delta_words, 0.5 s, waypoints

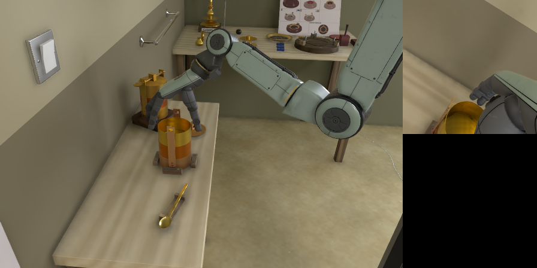R -70 466 810, -2 99 -12, -100 -1 10, 115, tips 19 -11 148, 27 123 149, 5 124 150, -17 124 146. Camera 600, 1 52 85, 100 -1 0

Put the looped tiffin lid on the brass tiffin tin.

R up 49 tipaway 0 close 1t500499500i500501500m500501500r500501500
